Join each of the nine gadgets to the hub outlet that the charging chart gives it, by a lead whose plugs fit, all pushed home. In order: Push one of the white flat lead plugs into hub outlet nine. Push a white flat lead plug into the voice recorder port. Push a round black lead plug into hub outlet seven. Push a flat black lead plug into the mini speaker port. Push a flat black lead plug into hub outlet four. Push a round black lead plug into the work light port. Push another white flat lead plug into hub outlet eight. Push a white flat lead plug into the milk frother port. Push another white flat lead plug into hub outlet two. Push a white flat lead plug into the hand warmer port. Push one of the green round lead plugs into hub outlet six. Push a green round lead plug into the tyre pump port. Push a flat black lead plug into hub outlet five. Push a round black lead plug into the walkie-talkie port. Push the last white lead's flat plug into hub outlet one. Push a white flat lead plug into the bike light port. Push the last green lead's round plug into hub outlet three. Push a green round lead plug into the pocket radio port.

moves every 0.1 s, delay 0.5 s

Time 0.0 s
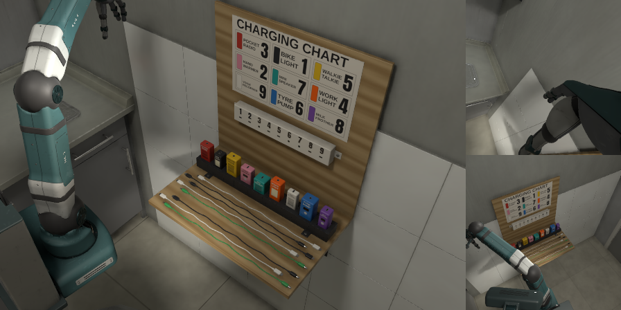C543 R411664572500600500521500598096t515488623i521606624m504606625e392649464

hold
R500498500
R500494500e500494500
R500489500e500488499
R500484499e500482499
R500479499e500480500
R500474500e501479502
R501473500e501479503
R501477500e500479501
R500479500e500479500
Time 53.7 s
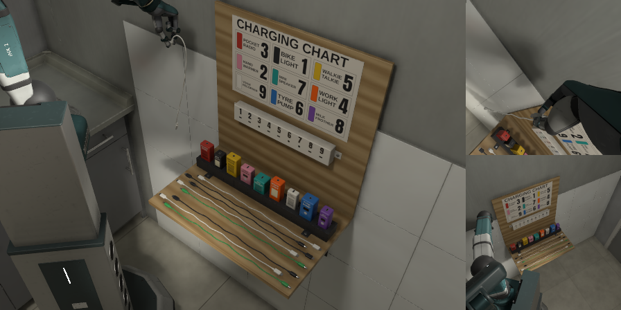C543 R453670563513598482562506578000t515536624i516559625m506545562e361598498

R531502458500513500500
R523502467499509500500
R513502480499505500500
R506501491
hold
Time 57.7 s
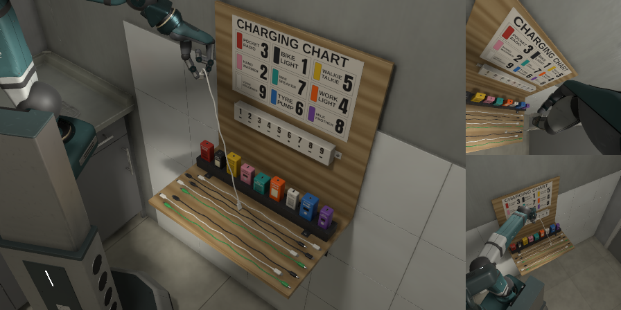C543 R481657494507597478597498523001t517536624i517558625m506545562e362598500

R516499453499509500500
R516499454499508499500
R516499454499508499500
R516498454500508500500t503516494
R516499454500507500500
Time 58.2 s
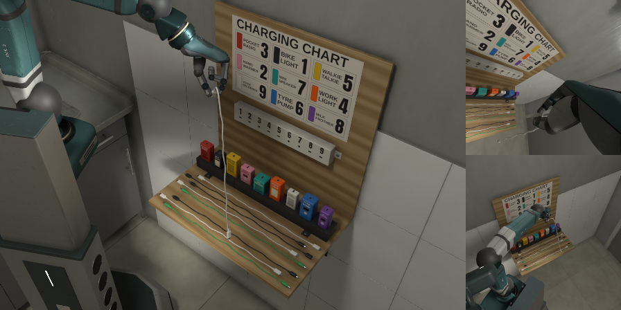C543 R489657473503597477600498506000t516537624i517558625m506545562e373598500

R516500454499507499500
R516503455499506499500
R514509458499505500500
R510525470499504500500
R505540484
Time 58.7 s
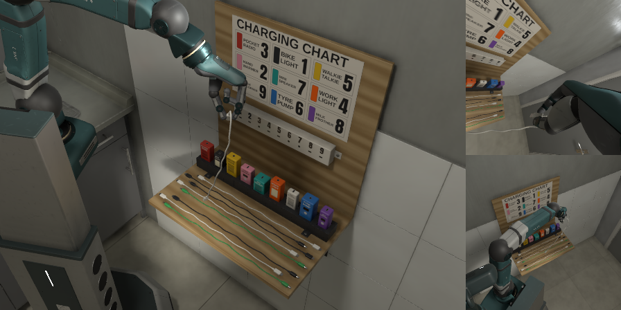C543 R498656450499597477600499491000t516537624i517558625m506545562e387599494

R501548494
R499550499
R500551500
R500551500
R500551500
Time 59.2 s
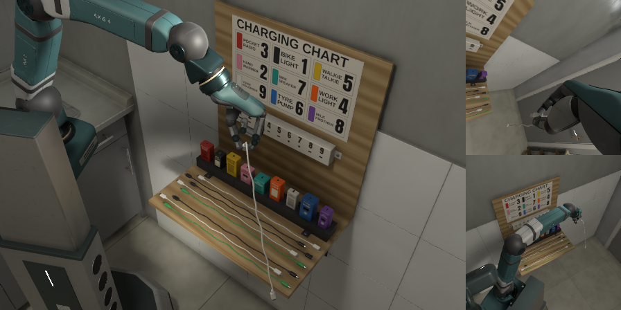C543 R506661429497597477598499481000t516537624i517558625m506545562e401604485

R500550500
R500550500
R501551501500501498500
R503550508502504493500
R506547515503508486500
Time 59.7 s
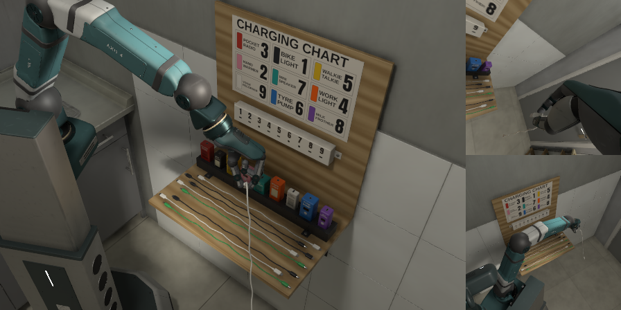C543 R506688427497597476598498480000t516537624i517558625m506545562e406607481

R508536519506513476500
R509524522509514471500
R516513530508508476500
R525507538506500485500
R530503541503495493500
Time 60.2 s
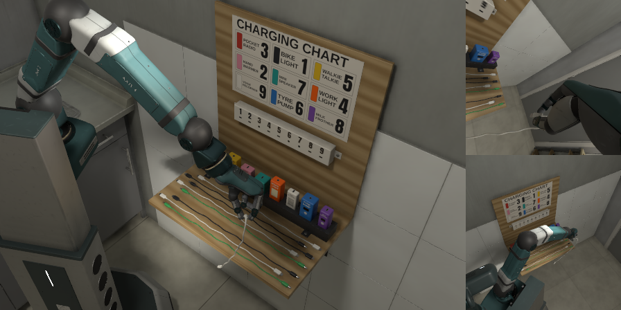C543 R507715428500597477597494478000t516537624i517558625m506545562e415613477

R532500541501492497500
R531500541500491499500t504516494
R531499541500491500500
R532500542500492500500
R532499541501492500500
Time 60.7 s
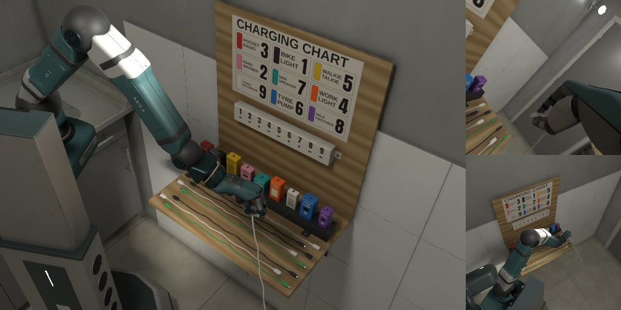C543 R516727442535593487584463461000t516537624i517558625m506545562e423618478

R531500541502493500500
R530500539505495499500
R524503530516504497500
R516506520527513495500
R511507513533518494500t501516494
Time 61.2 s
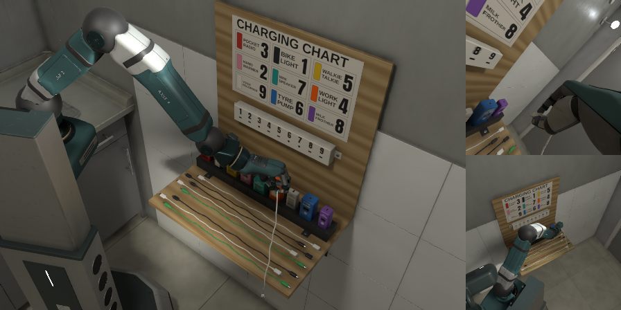C543 R533727463538592493588461473000t518536624i517558625m506545562e431623485

R509507510535519494500
R508508509535519495500
R508509510533518496500
R511508513528514496500
R515505517521509497500
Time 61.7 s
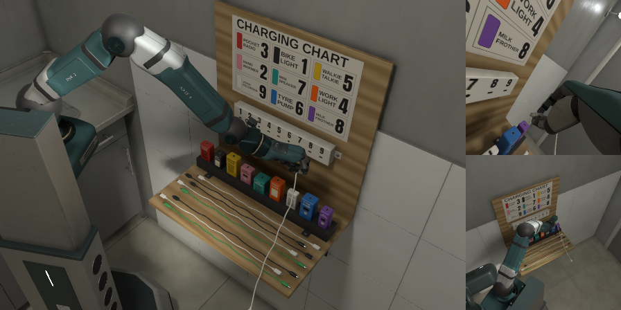C543 R547728481542590512586465463000t518536624i517558625m506545562e438629490

R513503516512504499500
R510501512
hold
R501499502
R500499500500500499500
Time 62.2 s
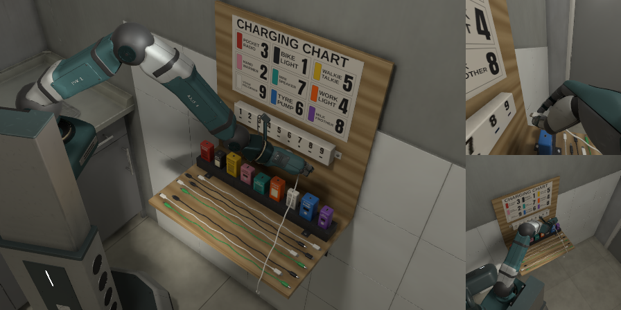C543 R553732488559568545565493424000t518536624i517558625m506545562e442635492

hold
R500500500500500500500
hold
Rt500516494i501483493
hold
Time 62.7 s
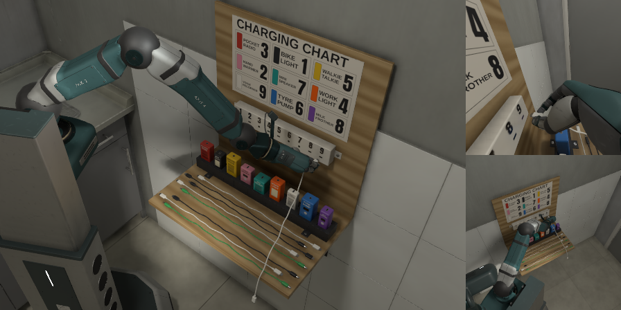C543 R557732493561562550563501422000t518536624i517558625m506545562e445639494

hold
hold
hold
hold
hold
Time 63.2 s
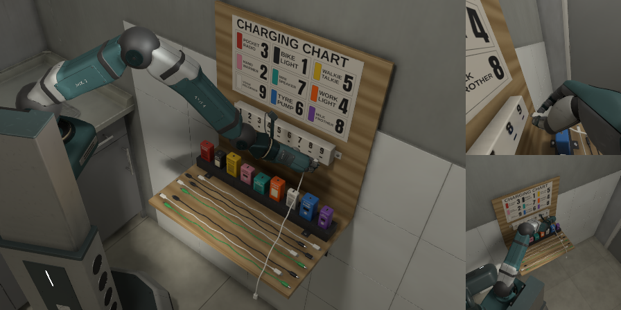C543 R557732493561562550562501422000t517536624i516558625m506545562e445639494

hold
hold
hold
hold
hold
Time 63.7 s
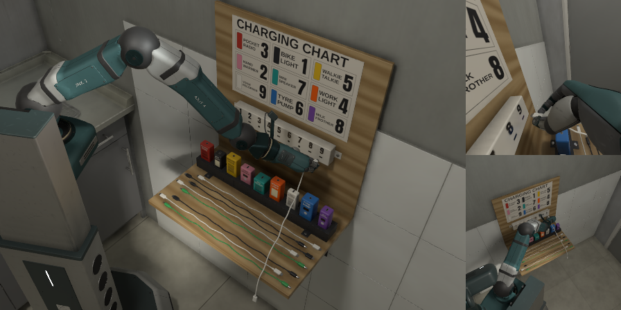C543 R557732493561562550562501422000t517536624i516558625m506545562e445639494

R502500503497498501500
R504500506494496501500
R505499508493495501500
R505499508494495500500
R504500505496497500500
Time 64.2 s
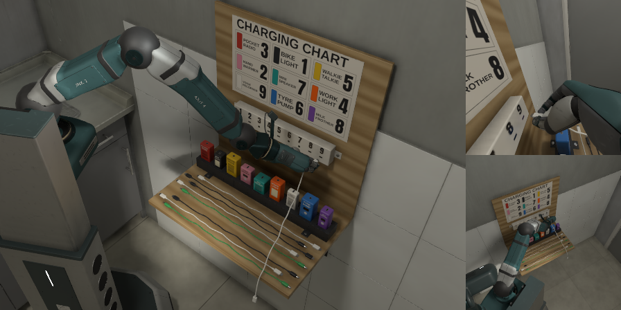C543 R557732493561562550562501422000t517536624i516558625m506545562e445639494

R502500503
R501500502
R501500502t500516494i503483493
R501500502500500500500
hold
